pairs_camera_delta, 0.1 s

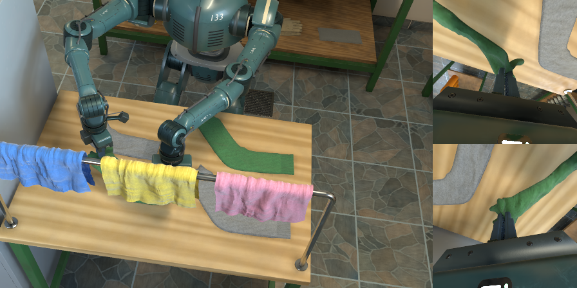R -355 23 1546, -7 61 79, 56 68 -47, 4. L -131 137 1482, -6 79 61, 100 1 8, 4. Base. Camera 2210, 7 -61 -79

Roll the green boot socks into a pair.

R: position x=-1 y=+0 z=+0 rotation rx=-0.1 ry=+0.0 rz=+0.0 grip=+2 | L: position x=-1 y=-1 z=+0 rotation rx=+0.0 ry=+0.1 rz=+0.0 grip=+2 | base forward=-4 left=+15 turn_left=+4.4
